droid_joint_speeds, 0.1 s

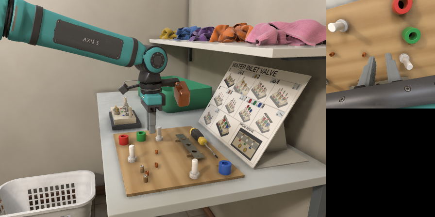R joints 1 8 99 0 73 18, 726 -11 81, 0 0 -100, 32 95 0, 21. Camera 323 -680 376, 54 80 -28, 83 -56 -1

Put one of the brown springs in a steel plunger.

[0.15, 0.00, 0.12, 0.00, -0.11, -0.15, 0.81]
